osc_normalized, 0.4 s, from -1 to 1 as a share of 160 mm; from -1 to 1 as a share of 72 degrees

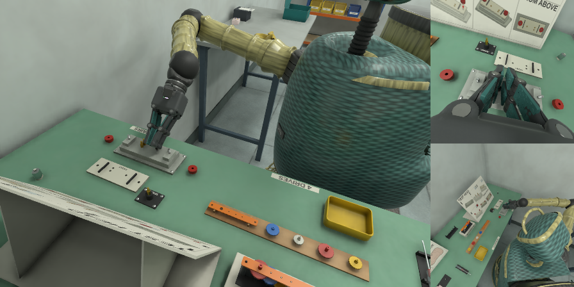R 601 92 886, 38 67 -64, 87 -49 0, 7. Camera 514 632 1329, -11 -76 -64, -99 10 6

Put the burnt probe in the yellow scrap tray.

[-0.035, 0.018, 0.189, -0.007, -0.004, 0.007, 1.00]
